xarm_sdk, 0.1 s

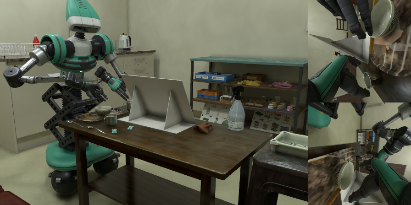R 465 -137 722, 67 30 -68, -40 92 1, 96, tips 15 -9 124, 23 101 126, 6 105 125, -10 40 68, -21 39 61. L 471 48 718, 28 61 -74, -90 43 1, 83, tips 15 2 125, 24 -96 125, 6 -96 125, -10 -40 66, -21 -39 60. Base. Camera 1784 -1238 1092, -62 75 -22, 77 63 0
right.set_servo_cartesian([465.5, -136.9, 722.3, 179.5, 47.2, -156.9])
right.set_gripper_position(850)
right.move_thumb(15.0, -9.1, 123.8)
right.move_index(23.3, 100.5, 126.0)
right.move_middle(6.4, 104.6, 125.5)
right.move_ring(-9.8, 39.8, 68.0)
right.move_little(-21.0, 38.7, 61.1)
left.set_servo_cartesian([471.4, 48.4, 718.2, 179.3, 42.2, -116.0])
left.set_gripper_position(738)
left.move_thumb(14.8, 2.3, 124.6)
left.move_index(23.7, -96.2, 125.3)
left.move_middle(6.1, -95.9, 125.1)
left.move_ring(-9.9, -40.1, 65.9)
left.move_little(-21.3, -39.3, 59.9)
base.move(0.0, 0.0, 0.0)

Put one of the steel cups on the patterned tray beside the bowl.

right.set_servo_cartesian([480.1, -151.0, 722.8, 179.6, 47.0, -155.3])
right.set_gripper_position(738)
right.move_thumb(14.9, -2.6, 124.5)
right.move_index(24.0, 99.1, 125.6)
right.move_middle(6.4, 96.9, 125.5)
right.move_ring(-9.9, 40.0, 65.8)
right.move_little(-21.2, 38.8, 59.5)
left.set_gripper_position(743)
left.move_thumb(14.4, 2.1, 124.3)
left.move_index(23.5, -96.0, 125.1)
left.move_middle(6.4, -95.8, 125.1)
left.move_ring(-10.1, -41.0, 66.2)
left.move_little(-21.3, -39.3, 59.2)
